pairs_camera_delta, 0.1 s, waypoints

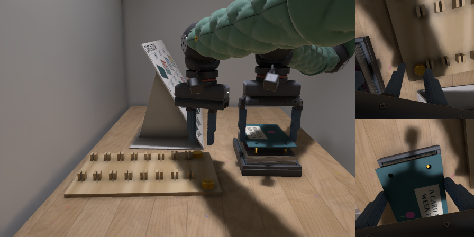R 198 38 698, 1 97 26, -100 -1 6, 99. L 54 44 715, 1 97 26, -91 -10 41, 33. Base. Camera 1092, -1 -96 -26

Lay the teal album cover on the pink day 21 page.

R: position x=+0 y=+0 z=-1 grip=-14 | L: position x=-2 y=-4 z=+10 rotation rx=+0.5 ry=+15.5 rz=+4.4 | base forward=+0 left=+0 turn_left=+0.0
